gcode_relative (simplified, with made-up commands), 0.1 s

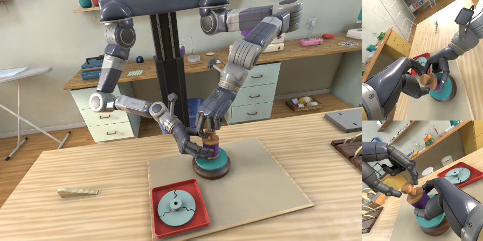R 530 26 104, 38 86 -34, 92 -40 0, 46, tips 16 16 124, 25 77 125, 7 77 125, -10 43 56, -22 41 51. L 532 31 173, 0 0 -100, -39 92 0, 36, tips 15 -21 124, 24 -72 125, 6 -73 125, -10 -41 64, -22 -39 56. Base. Camera 979 -119 542, -82 11 -57, 20 97 -11

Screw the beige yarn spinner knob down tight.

T1 G91 G1 X0.0 Y0.0 Z0.0 A0.0 B0.0 C0.0 S31.4
T2 G91 G1 X-0.1 Y-0.7 Z-0.4 A-0.1 B0.1 C7.0 S36.1
T2 M100 (ring) 0.0 0.2 1.1
